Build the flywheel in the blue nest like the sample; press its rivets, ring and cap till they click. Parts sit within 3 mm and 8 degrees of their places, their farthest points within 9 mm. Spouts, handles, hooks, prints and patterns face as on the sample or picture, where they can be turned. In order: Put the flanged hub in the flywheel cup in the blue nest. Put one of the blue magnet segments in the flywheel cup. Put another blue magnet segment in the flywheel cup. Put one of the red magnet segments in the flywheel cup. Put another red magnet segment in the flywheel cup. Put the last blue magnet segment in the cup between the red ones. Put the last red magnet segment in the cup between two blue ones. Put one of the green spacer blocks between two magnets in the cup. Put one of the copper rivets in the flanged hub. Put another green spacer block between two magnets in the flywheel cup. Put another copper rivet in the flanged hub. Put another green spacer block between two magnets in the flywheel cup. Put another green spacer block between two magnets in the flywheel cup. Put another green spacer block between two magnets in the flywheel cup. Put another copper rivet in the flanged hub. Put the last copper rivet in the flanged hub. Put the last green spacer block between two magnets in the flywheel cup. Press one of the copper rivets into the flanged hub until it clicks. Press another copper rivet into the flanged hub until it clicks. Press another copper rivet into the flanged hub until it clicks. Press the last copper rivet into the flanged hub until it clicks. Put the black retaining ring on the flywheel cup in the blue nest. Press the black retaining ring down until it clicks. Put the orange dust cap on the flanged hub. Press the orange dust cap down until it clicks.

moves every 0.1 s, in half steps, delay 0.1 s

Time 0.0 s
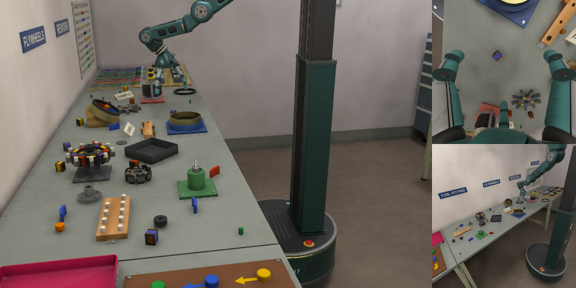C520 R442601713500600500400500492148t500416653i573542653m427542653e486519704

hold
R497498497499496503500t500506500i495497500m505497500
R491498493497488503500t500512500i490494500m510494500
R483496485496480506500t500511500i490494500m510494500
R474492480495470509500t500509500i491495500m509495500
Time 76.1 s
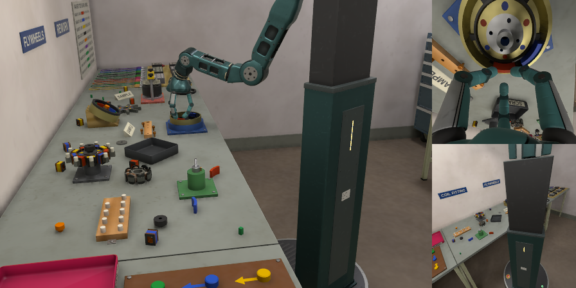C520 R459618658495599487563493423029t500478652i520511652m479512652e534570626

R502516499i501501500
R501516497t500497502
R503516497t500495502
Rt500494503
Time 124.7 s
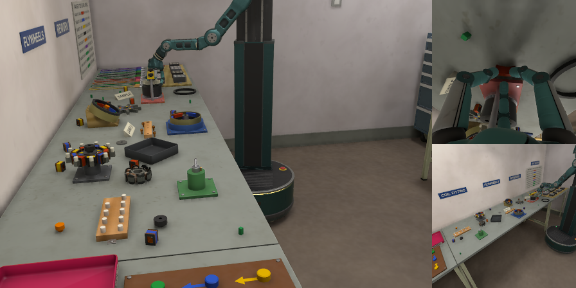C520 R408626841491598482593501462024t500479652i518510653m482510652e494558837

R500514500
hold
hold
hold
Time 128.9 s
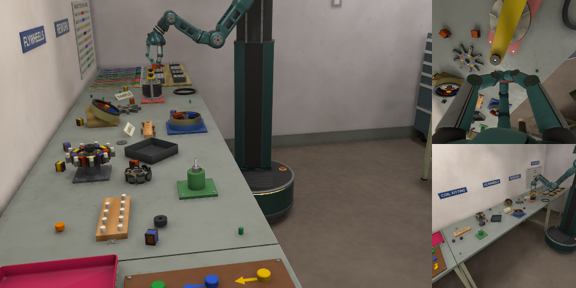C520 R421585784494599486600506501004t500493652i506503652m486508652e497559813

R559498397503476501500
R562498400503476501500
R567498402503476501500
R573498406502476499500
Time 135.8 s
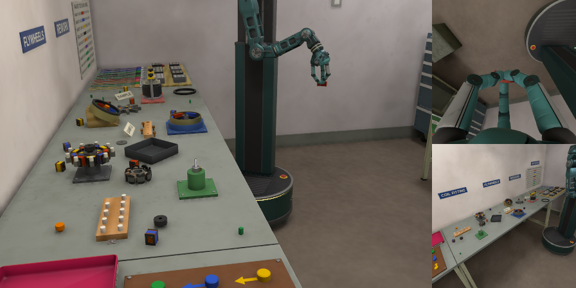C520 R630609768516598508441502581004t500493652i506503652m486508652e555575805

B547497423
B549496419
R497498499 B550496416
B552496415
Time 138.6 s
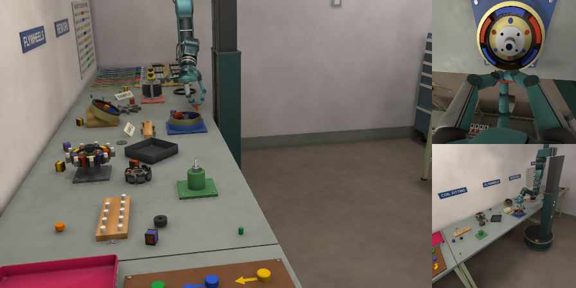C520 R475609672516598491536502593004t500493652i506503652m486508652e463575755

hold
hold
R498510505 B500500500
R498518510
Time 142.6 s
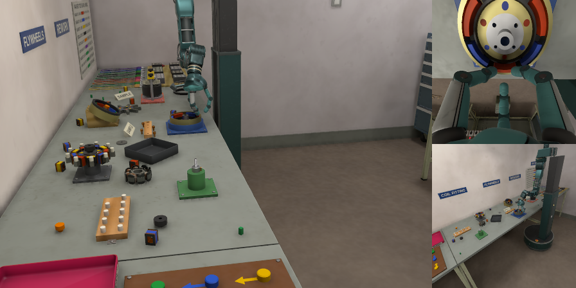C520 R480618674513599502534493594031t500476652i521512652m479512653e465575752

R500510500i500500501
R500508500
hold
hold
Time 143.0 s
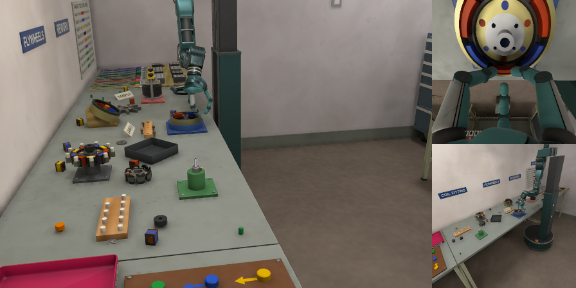C520 R480620674513599502534493594030t500477652i520511652m479512653e465575752

hold
R500486500
R500472500
R501474497
R500490500
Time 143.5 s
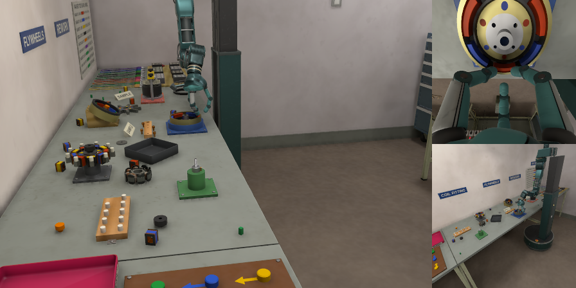C520 R480617674513599502534493594030t500477652i520512653m479512653e465575752

hold
hold
hold
Rt500491503i508504502m493504502
Rt500471506i525514505m476514505
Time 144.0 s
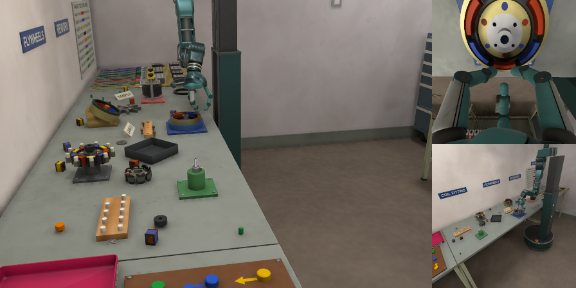C520 R480616674514599502534493594030t500477652i520512653m479512653e465574752

Rt500456503i541524502m459524502
Rt500451497i543525497m457525497
Ri530517495m470518495
Rt500483496
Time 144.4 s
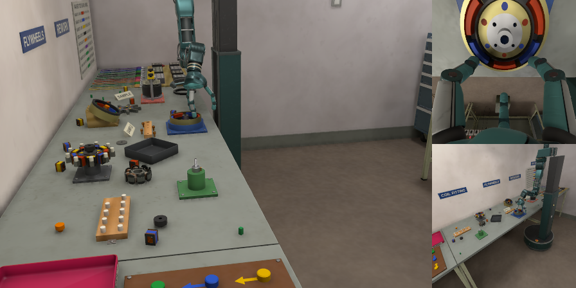C520 R480616674514599502534493594117t500432657i558533657m442533657e465574752

Rt500495498
Ri502501499
hold
R497498499500502500500t500506500i498499500m502499500
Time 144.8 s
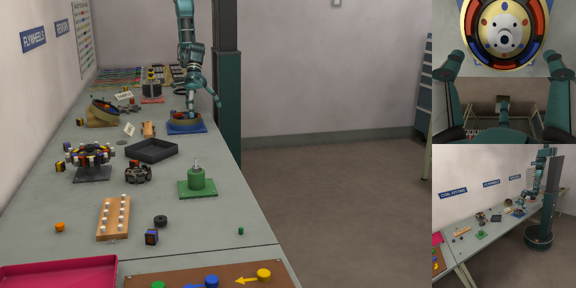C520 R480616674514599502534493594148t500416653i572542653m428542653e465574752

R479494496500506500500t500513500i493496500m507496500
R453490492501512502500t500512500i490494500m509495500
R423484487503520501500t500509499i491495499m509495499
R399480488503526503500t500505500i491495499m509495499
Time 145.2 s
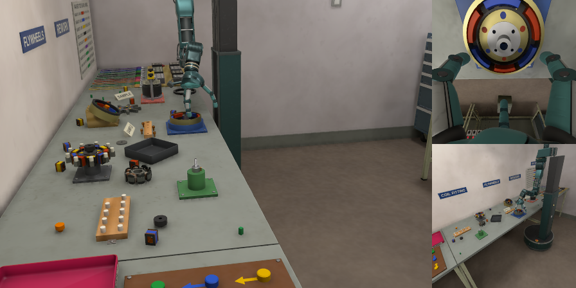C520 R476615673513599502538493592133t500427653i566538653m434538653e464574751

R388478493503528503500t500504500i491495500m509495500
R386476498503528503500t500504500i490494500m510494500
R387476504503528503500t500506500i490494500m510494500
R388478513503528503500t500507500i490494500m510494500
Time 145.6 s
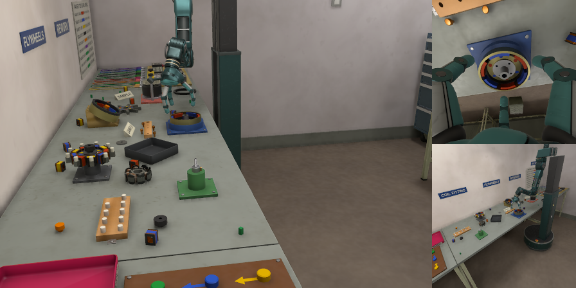C520 R454610671513599502555492583111t500434653i554531653m445532653e460573747

R390478518503530503500t500508500i490494500m510494500
R391476524504530505500t500508500i490494499m510494499
R393476530504528505500t500508500i490494494m510494495
R393478534503528503500t500508500i490494490m510494490
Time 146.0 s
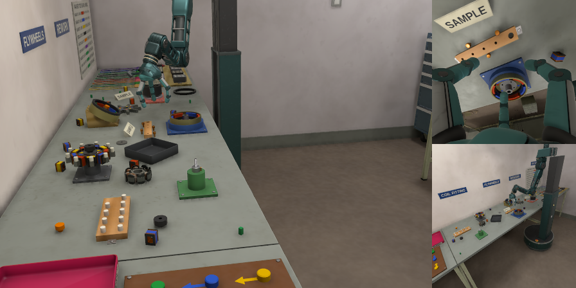C520 R431606675512599501572491569086t500443653i542524652m458524652e453572745

R396484542503528503500t500509500i489494486m511494486
R397488550503528503500t500512494i490494489m510494489
R402492556503528503500t500512490i491495494m510494494
R404492560503528503500t500511487i491495498m509495498
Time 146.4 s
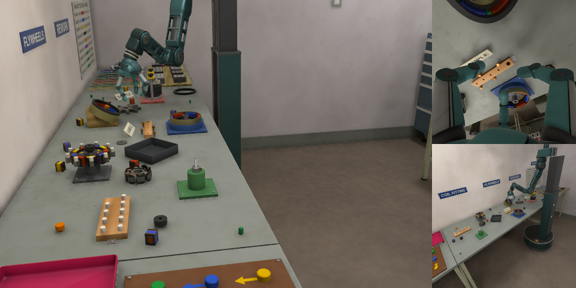C520 R409602684510599501584490553056t500455651i528516638m472516639e446571745

R408494565503528503500t500512489i495497499m505497499
R412494570502528504500t500510494i496497500m505497500
R417494576502528504500t500507498i497498500
R419492582504528505500t500505499
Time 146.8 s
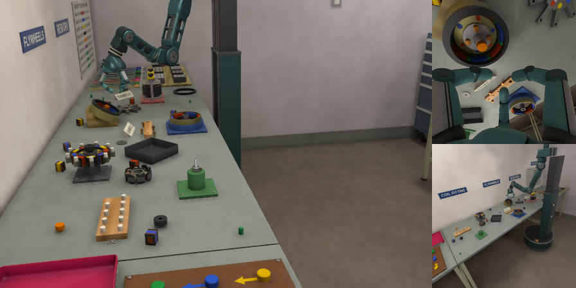C520 R390601697509600501593491535033t500471637i520512636m480512637e439571748

R424492587503530503500t500504500
R429494589503528503500t500506500
R435494593503528503500t500503499i497499499m503498498
R441494597503528503500t500507496i491495495m510494494
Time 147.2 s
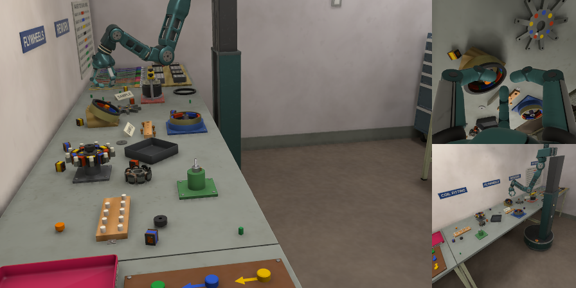C520 R374599715508600501599492514026t500477637i518510636m482510637e434570752

R447492601502528504500t500501499i498499499m502499499
R453492605502528504500t500500502i503501502m497502502
R460494606503528503500t500498502i505503503
R465494608503528501500
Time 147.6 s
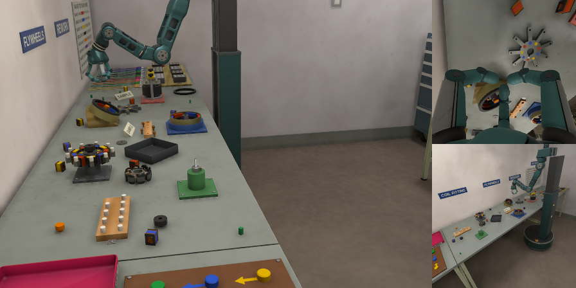C520 R362598736506600500600494494018t500481635i514508635m486508635e430570758

R470494608503528501500
R475494610503528503500
R482494612503528503500
R490494615502528504500
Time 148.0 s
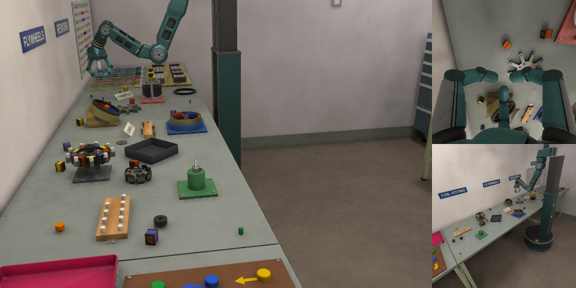C520 R356597758505600500596495474023t500480636i517510636m483510637e427570765

R496492614501528502500
R501494615503528501500
R506494612503528501500
R514494611503528501500
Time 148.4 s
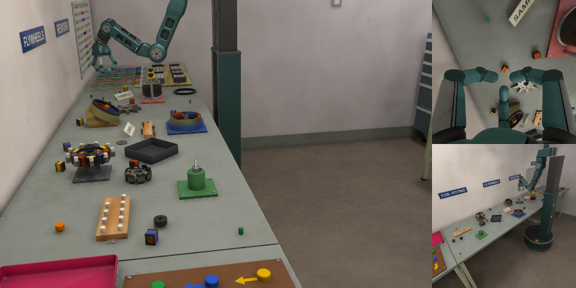C520 R355595782504600500589496455023t500480636i517510636m483510637e426570773

R521492613502528504500
R527492610502528504500
R533494610503526501500
R539494607503526501500
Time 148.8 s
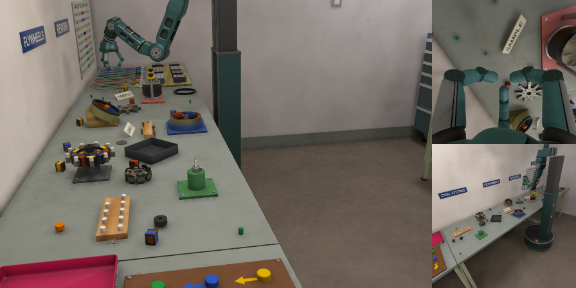C520 R359594805502600500578498438023t500480636i517510636m483510637e427570781

R544494605503528501500
R550494603501528502500
R555494599501528502500
R559500594501528502500
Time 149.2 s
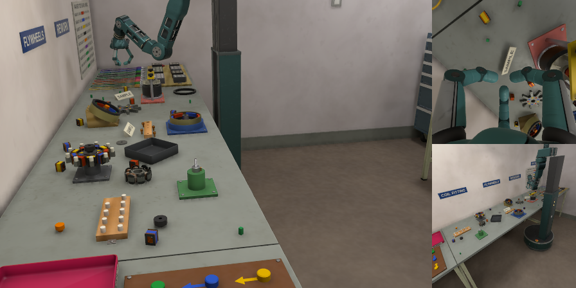C520 R368593827501600500565499424023t500480636i517510636m483510637e429569789

R559522584502524499500
R556550572502522499500
R547576556502518499500
R539594542501514502500
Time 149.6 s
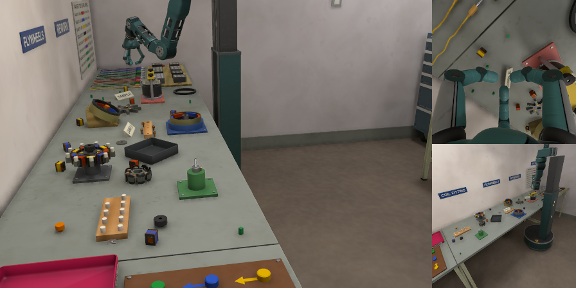C520 R380597845501600500550500413023t500480636i517510636m483510637e434570794

R530604531501510502500
R525604524502508499500
R520586517502506499500
R514560513503504501500
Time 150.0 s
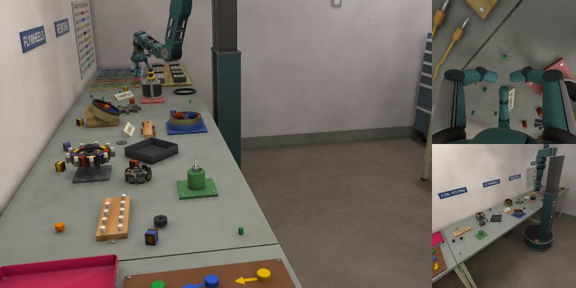C520 R387617853500600499542499409023t500480636i517510636m483510637e441572792

R507530506
R503510501
R500500500500500500500
hold
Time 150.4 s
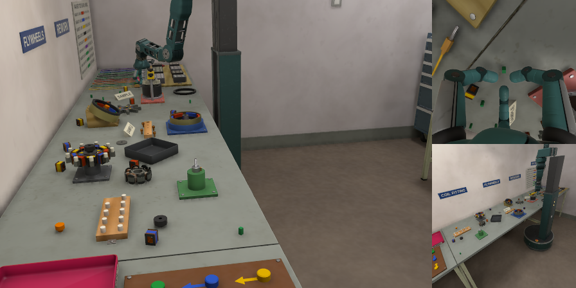C520 R389626855500600500541500409023t500480636i517510636m483510637e442573791

hold
R497518499
R497534499500498500500
R499540498
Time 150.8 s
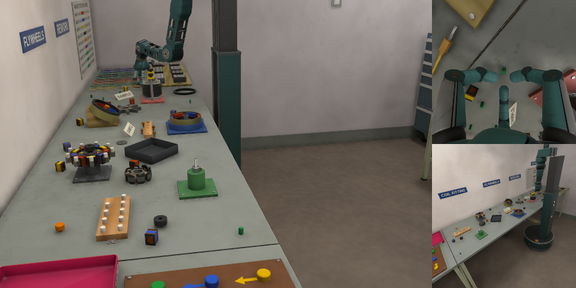C520 R389628854500600500541500409023t500480636i517510636m483510637e442573791

R500534500
R500526500
R500516500
hold
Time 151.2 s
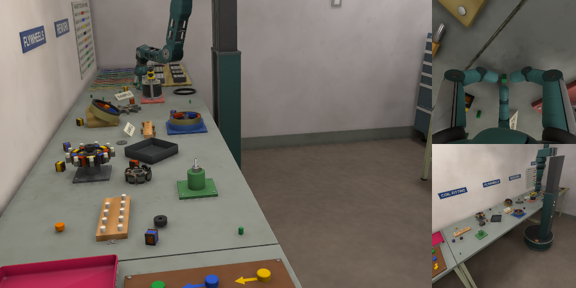C520 R389634854500600500541500409023t500480636i517510636m483510637e442573791

R500502500
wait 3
R502500499500498500500t500506500i496498500m505497500
R502500499500496500500
Ri496497500
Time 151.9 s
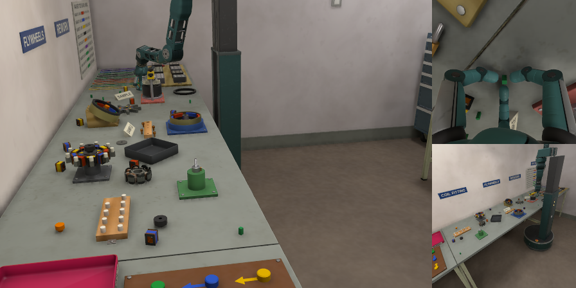C520 R389635855500600500542500409021t500481636i517510637m484509637e442573791

Rt500504500i496497500m505497500
Rt500504500i496497500
Rt500499500i499499499m501499499
Rt500502497i495497495m505497495
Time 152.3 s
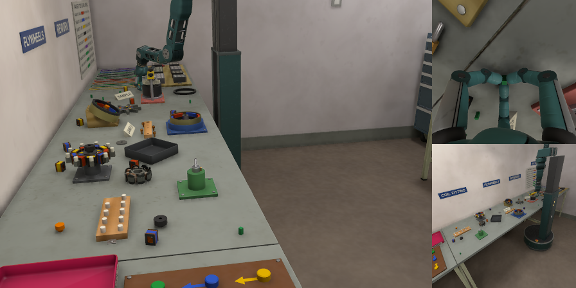C520 R389635854500600500543500410009t500488636i512507637m489506637e442573791

Rt500506494i490494491m510494491
R500496500t500509493i488493490m512493490
R499478498t500508495i489493492m511494492
R496452495501498502500
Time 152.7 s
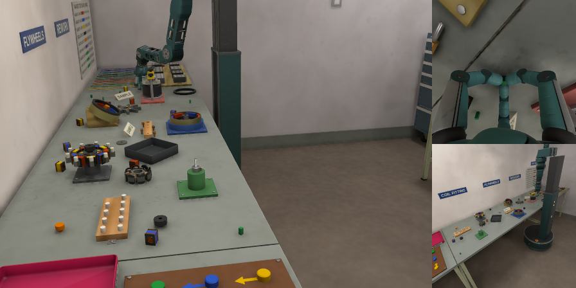C520 R389635854500600500543500410006t500488634i510506635m491505635e442573791

R488422488501496502500
R478404479500494500500
R466404465500490500500
R455418450500486500500
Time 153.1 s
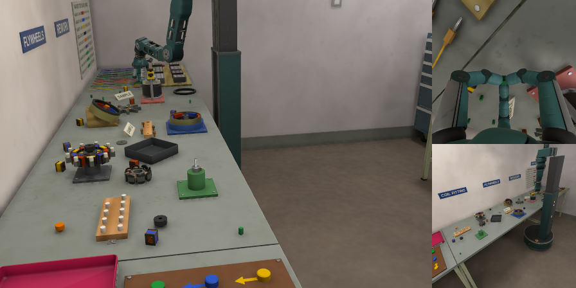C520 R387621852499600501545501411006t500488635i510506635m491505635e442573791

R444446430500482500500
R438470415498478501500
R437486407498476501500
R442492403500476500500
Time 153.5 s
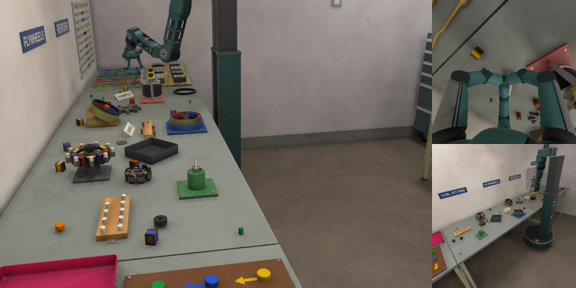C520 R376608839499600501556502417006t500488635i510506635m491505635e438572788

R446494399500476500500
R452496397499476503500
R459496393499476503500
R465496391501476502500
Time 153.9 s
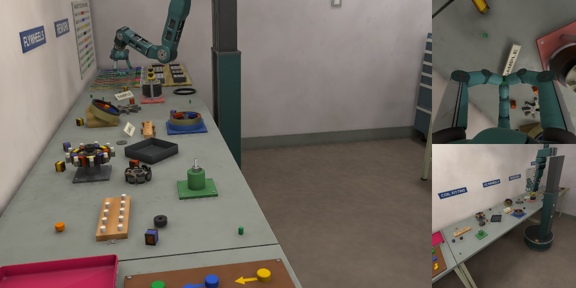C520 R364607818498600501569502428006t500488635i510506635m491505635e435573782

R470494389500476500500
R477494388500476500500
R483494388499476503500
R490494389499476503500
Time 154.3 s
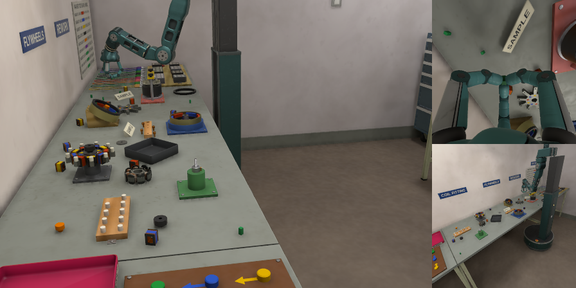C520 R358605795497600502581503441006t500488635i510506635m491505635e434573776

R497494386500476500500
R502494386500476500500i489492491m510493492
R508494386501476502500
R515494387501476502500i489492491m510493492
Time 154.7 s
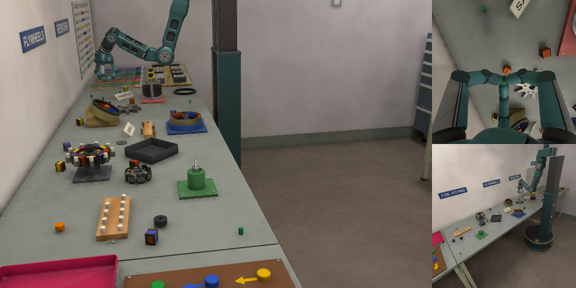C520 R357604771496600502590504456006t500488635i510506635m491505635e435573769

R522494389500476500500i489492491m510493492
R528494391500476500500i489492491m510493492
R535492392500476500500i489492491m510493492
R542494393500474500500i489492491m510493492
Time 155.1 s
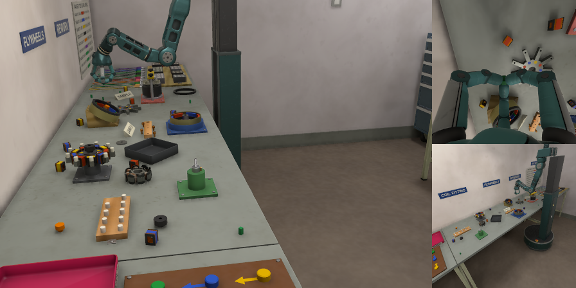C520 R361603748495600502596505472006t500488635i510506635m491505635e437573763

R547494395500474500500i489492491m510493492
R551494400500476500500i489492491m510493492
R558494402500476500500i489492491m510493492
R564498406500474500500i489492491m510493492
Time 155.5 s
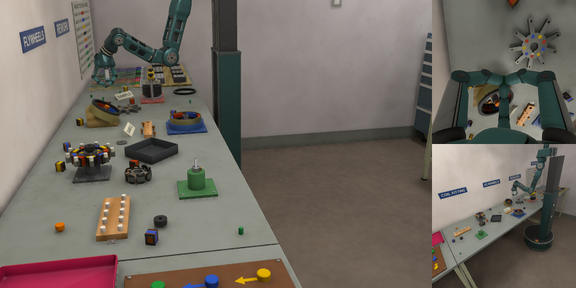C520 R370602726494600503599506490006t500488635i510506635m491505635e440573758

R570500410500474500500i489492491m510493492
R575500414500476500500i489492491m510493492
R579498421503476501500i490492491m509493492
R585500423502474499500i490492491m509493492
